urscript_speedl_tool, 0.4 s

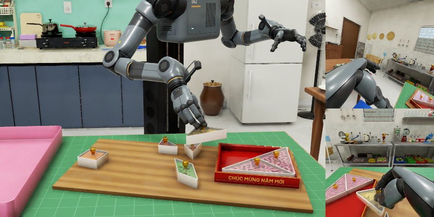R 121 369 1108, 57 81 -15, -24 -1 -97, 7, tips 17 34 123, 24 58 125, 6 57 124, -14 43 56. L 520 187 1569, -27 55 -79, -84 27 47, 96, tips 17 13 122, 29 -106 123, 6 -107 125, -18 -107 121. Base. Camera 512, 0 28 96, 100 1 0

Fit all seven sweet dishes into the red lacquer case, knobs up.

speedl(in_tool([0.130, -0.108, 0.104, 0.33, -0.01, -0.47]), a=5) # right
rq_move(255) # right
set_thumb([0.000, 0.000, 0.000]) # right
set_index([0.000, 0.000, 0.000]) # right
set_middle([0.000, 0.000, 0.000]) # right
set_ring([0.000, 0.000, 0.000]) # right
speedl(in_tool([0.000, 0.000, 0.000, 0.00, 0.00, 0.00]), a=5) # left
rq_move(0) # left
set_thumb([0.000, 0.000, 0.000]) # left
set_index([0.000, 0.000, 0.000]) # left
set_middle([0.000, 0.000, 0.000]) # left
set_ring([0.000, 0.000, 0.000]) # left
set_base([0.000, 0.000, 0.000])
